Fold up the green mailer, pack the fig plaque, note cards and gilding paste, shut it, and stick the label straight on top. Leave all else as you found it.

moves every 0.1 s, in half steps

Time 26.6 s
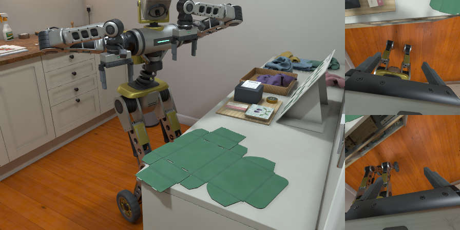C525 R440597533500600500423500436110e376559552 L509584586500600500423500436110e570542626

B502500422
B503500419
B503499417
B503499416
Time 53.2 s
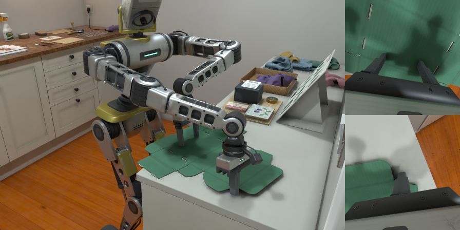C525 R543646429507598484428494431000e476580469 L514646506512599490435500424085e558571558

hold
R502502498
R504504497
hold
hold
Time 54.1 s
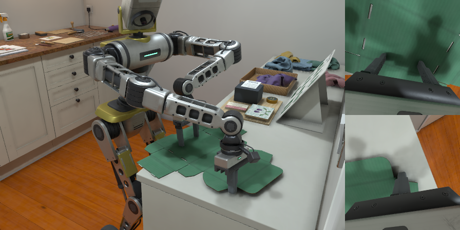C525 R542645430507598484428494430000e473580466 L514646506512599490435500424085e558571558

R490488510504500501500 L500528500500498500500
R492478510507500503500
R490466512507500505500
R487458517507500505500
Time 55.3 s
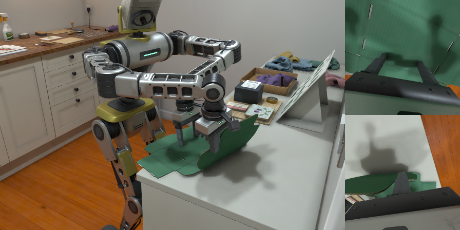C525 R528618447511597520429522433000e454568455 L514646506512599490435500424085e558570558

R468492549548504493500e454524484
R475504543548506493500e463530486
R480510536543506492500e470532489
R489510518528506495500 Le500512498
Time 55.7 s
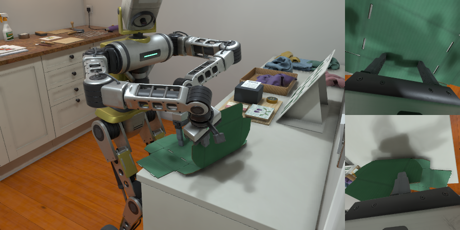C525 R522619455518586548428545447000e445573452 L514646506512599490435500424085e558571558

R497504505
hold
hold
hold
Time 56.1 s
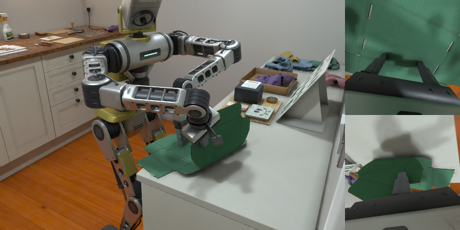C525 R522618456519585550428546448000e444574452 L514646506512599490435500424085e557570558

R504526501514502497500
R509550502526506495500 L502526500
R514568497525508493500
R517574495515506491500
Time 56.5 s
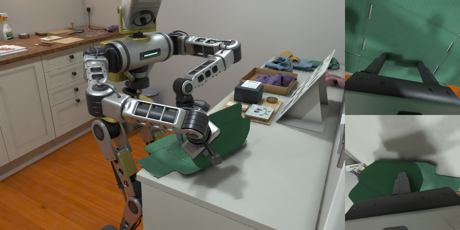C525 R524629455524576560428556459000e446580452 L514646506512599490435500424085e558570558

R520580496506504491500
R520576498501502492500
R514560501
R506540509497500496500
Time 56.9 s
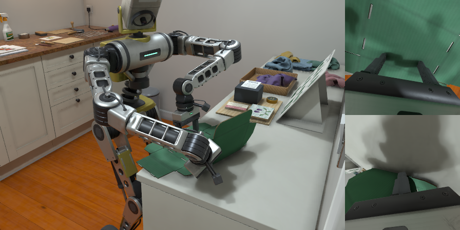C525 R527642456529574561430560460000e449588455 L514646506512599490435500424085e558570558

R496518513
R487500517
R482484524498498500500
R477470529496496501500
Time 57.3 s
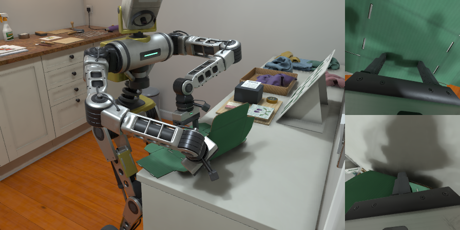C525 R525640459531575558431560459000e444588453 L514646506512599490435500424085e558570558

R470468538492496503500 L502526500
R463474543491494504500
R462488548488494502500
R462500548488496500500
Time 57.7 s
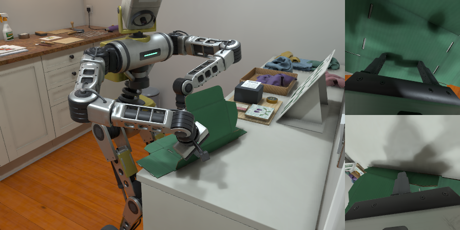C525 R518635467529580552432556452000e433584451 L514646506512599490435500424085e558570558

R464508547492498501500
R463516543
R466524537
R471528532502496502500
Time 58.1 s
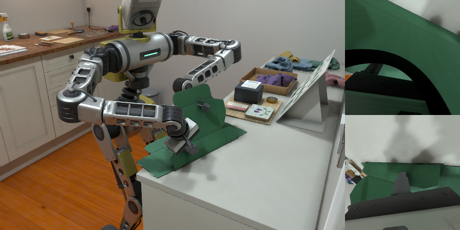C525 R512637475530582549433555450000e425584450 L514646506512599490435500424085e557570558

R482524522
R492516510
R498506500
R508494488
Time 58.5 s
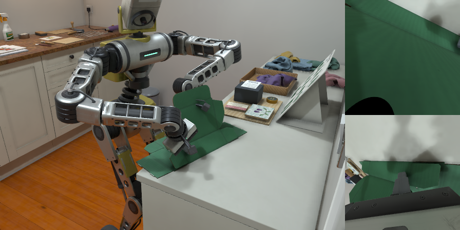C525 R512638475530581550433555450000e424584450 L514646506512599490435500424085e557570558

R522486474
R534486461500500502500
R540498454
R535506449 L502524500
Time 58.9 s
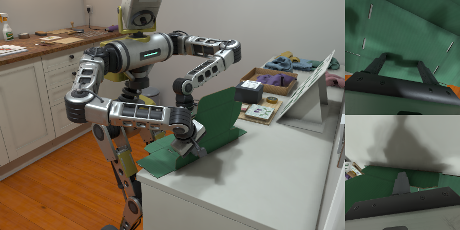C525 R518636467528582550433554450000e431584451 L514646506512599490435500424085e557570558

R498496425495500497500 L502518500
R456482402487500494500e460480495 L502510500
R418474399473498499500e431462492 L502492500
R405472424464496505519 L499476506500498500460
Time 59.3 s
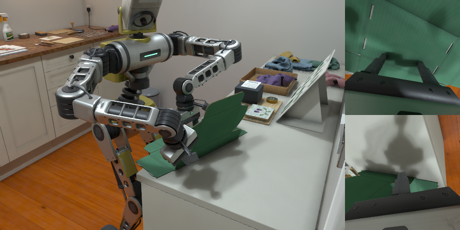C525 R507632448529587539434548442000e425580450 L514645506512599490435500424083e558570559

R414470496465500510500 L479466539495510497460
R433472565470506516528 L459474575492520491460
R466484604473506521500 L454494590490520492460
R500498610474504525521 L457512587492514491472
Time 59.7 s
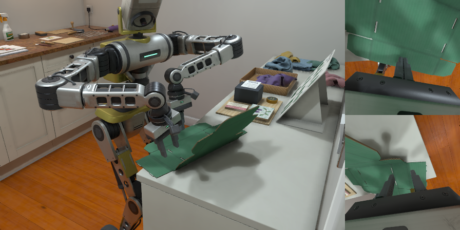C525 R496627462518597518428526436058e412574451 L506641521515597483426500432000e559566561

R539512603478502526500 L467526573493506493500
R564524594482500526518 L472530556495502495500
R576538584486498523500 L485522531
R574550570491500520507
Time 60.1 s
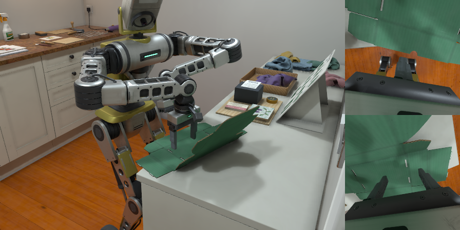C525 R509633481500600505425504434090e438574450 L501645531518596479425500434000e557568558

R562560550498500513500e603518528 L500502500500500500500
R547562532501500506500e567522524
R527550513
R509538502
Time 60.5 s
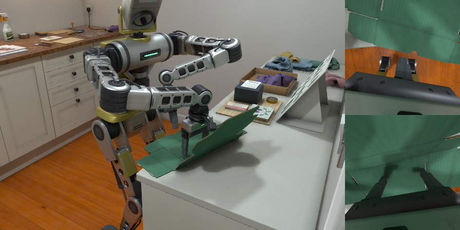C525 R518645486495600505425500434090e455578455 L501645531518596479425500434000e557568558

R500530500
R500528500
R498528500
hold
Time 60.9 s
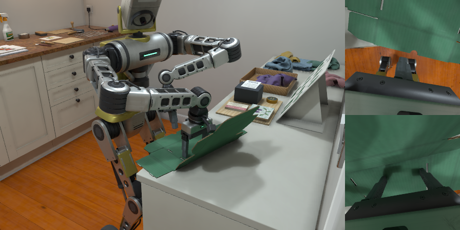C525 R518646486497600504425500434089e455580455 L501645531518596479425500434000e557568558

hold
hold
L507516493500502500500
L514532487500504500500
L516538487
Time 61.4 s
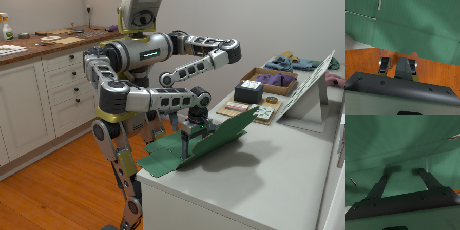C525 R518646486497600504425500434089e455580455 L502649530518596479424500435000e557570558

L516530487500502500500
L512510490
L508488490
L505474493
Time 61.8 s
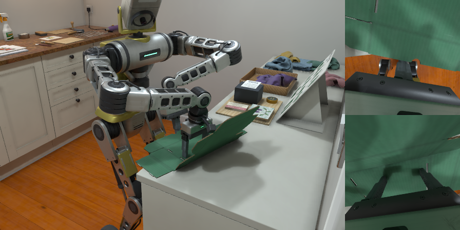C525 R518646486497600504425500434089e455580455 L504651528518596479424500435000e558571559

L507470493498502502500
L510466490495502507500
L512462486490504510500
R498528500503498504500 L516460479483506515500
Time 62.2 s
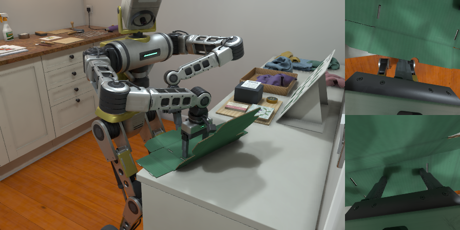C525 R518646486497600504424500435089e455580455 L505644528513596476422495437000e562567564

L524458473477508518500
L530462466469510520500
L535468459465512521500
L541478458465514519500
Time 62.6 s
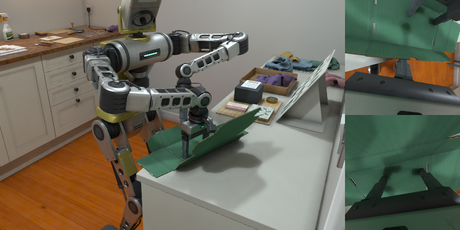C525 R518646486497600504424500435089e455580455 L509637522496590456421471447000e571566581

L543488459466512516500
L544502461480508512500
L542514462495502507500e503500516
L535522469507500507500e499488494
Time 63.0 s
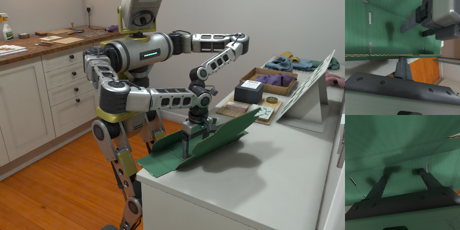C525 R518646486497600504424500435089e455580455 L517636515485582445421456457000e574569593

L529526478512500508500e498490490
L524524485512498508500e498492490
L519520492509498506500
L515516495
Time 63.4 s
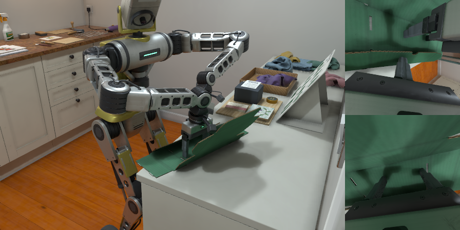C525 R518646486497600504424500435089e455580456 L520639511478584450424454455000e573567591

L514512499
L510500510499496496500
L505488528497496492500
L501484549497498492500
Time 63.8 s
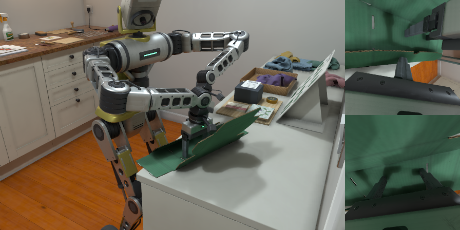C525 R518646486497600504424500435089e455580456 L520638514480584449423454455000e574567594

L499486561495498495500
L510498563494500499500
L517510560495502507500
L521516557496504509500
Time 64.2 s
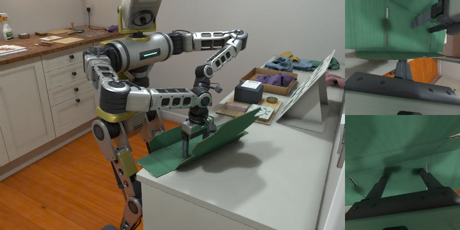C525 R518646486497600504424500435089e455580455 L521636528480581445423453457000e575568610

L524516555496504511500
L536520550496506513500e481494587
L551522546494506513500e476486580
L556520528494504511500e480490559
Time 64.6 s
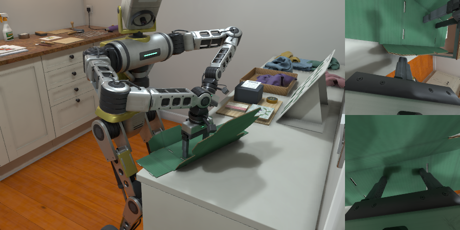C525 R518646486497600504424500435089e455580455 L528640539471577443426444462000e571568630

L554512494497502507500e495500515
L546504463e507514480
L533500445506500501500e516512454
L519498438511498502500e520494429
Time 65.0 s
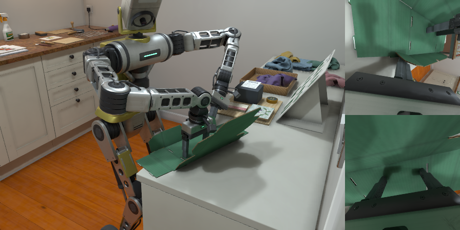C525 R518646486497600504424500435089e455580455 L538641534468576443428442463000e572569628

L503496430519498503500
L485496432529496501500
L468498439533496500500
L457504453533496500500
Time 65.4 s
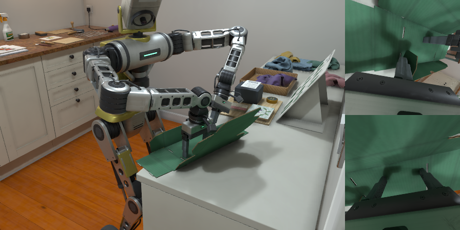C525 R518646486497600504424500435089e455580455 L535641520469585458429449451000e575564605

L449508475531498502500
L448508493525498504500
L460506505513500504500
L476504511
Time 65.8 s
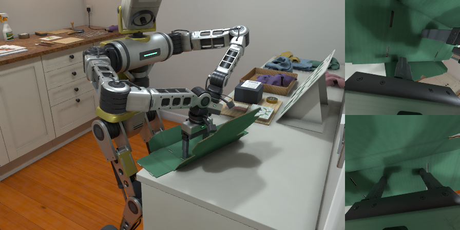C525 R518646486497600504424500435089e455580456 L524641518468591473430458442000e573561591

L491504508
L507502495500500500500
L530496474e499500494
L552490460e499502492
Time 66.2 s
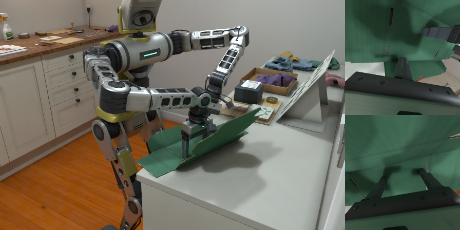C525 R518646486497600504424500435089e455580455 L526641517468591473431458442000e573561590

L570486461
L584486480
L601486518498498500500
L612488544492496499500
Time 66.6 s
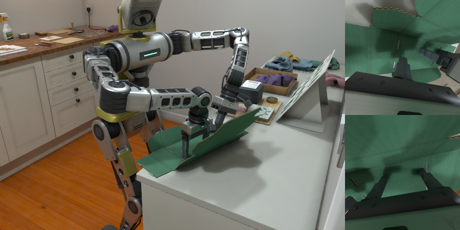C525 R518646486497600504424500435089e455580456 L543638514467590472431457442000e574563596

L621494541477494498500
L622502512468492502500e504536575
L609512462470488516500e502548512
L577518421478486524500
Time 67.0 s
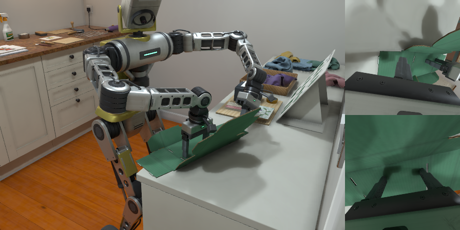C525 R518646486497600504424500435089e455580455 L568637516466582453437443447000e575571609

L515526404487492519500
L463524419494496509500
L442516474
L442506525
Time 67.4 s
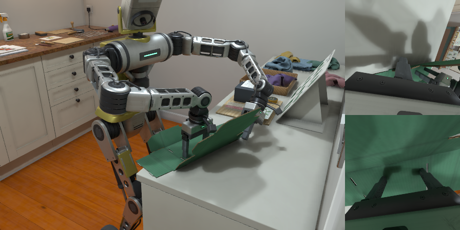C525 R518646486497600504424500435089e455580455 L565641502461575447445435449000e575578599

L437502546e504476546
L426510540505504495500e503466526
L420510519514510479500e499444482
L427504499519514470500
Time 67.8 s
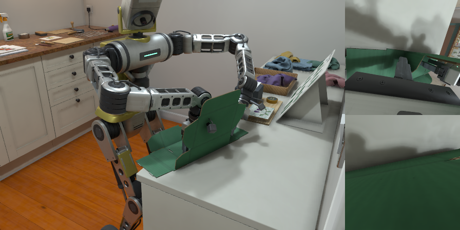C525 R518646486497600504424500435089e455580455 L551641510465580450439441448000e575570604

L439500481512510479500
L455502464
L473506450502500500500
L491506443
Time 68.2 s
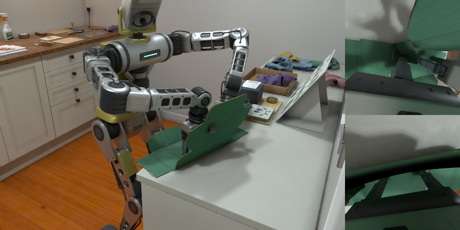C525 R518646486497600504424500435089e455580455 L541641504471585456432450447000e573564591

L505506450
L512506465
L511502484
L502500502502502500500
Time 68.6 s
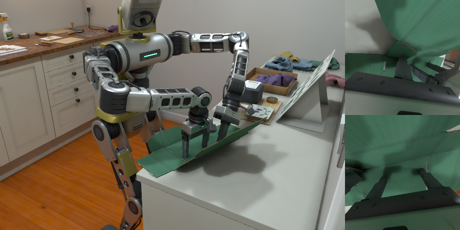C525 R518646486497600504424500435089e455580455 L542642496471585457432450447000e572566585

L485496529508506501500
L469492551517508503500e500470510
L463486556523504504500e497464505
L470486544523502504500
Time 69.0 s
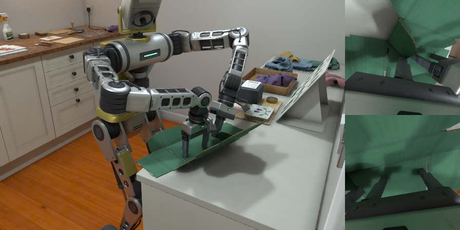C525 R518646486497600504424500435089e455580455 L536639505469589467430455445000e572561586

L484494525515500503500
hold
hold
hold
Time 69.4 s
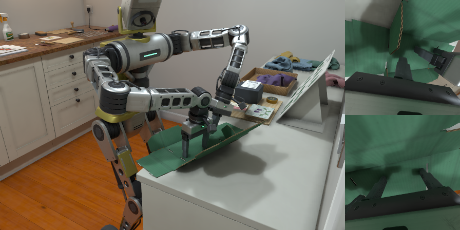C525 R518646486497600504424500435089e455580455 L534638509468591473431458442000e571560587

hold
hold
L501504496
hold
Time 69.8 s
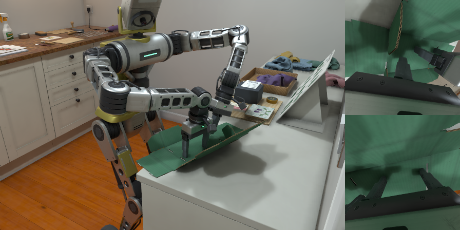C525 R518646486497600504424500435089e455580455 L534639508467591473431457442000e571560586

hold
hold
R496504501 L504500499509480502500
R489482498504498501460 L504500501519460505500
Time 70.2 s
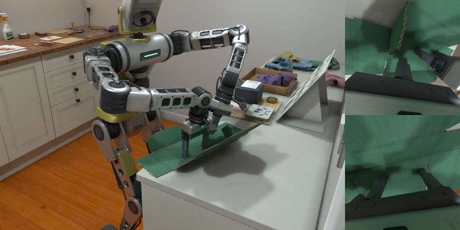C525 R518645487496600505425500434090e455580455 L535639508469591474437459433000e571559586

R456468482510500486460 L503498504526444507500
R418464464517504470460 L501496506526436507513
R399472458522506463460 L499502504525432504500e481458475
R397478460519504462460 L500508502525428502516
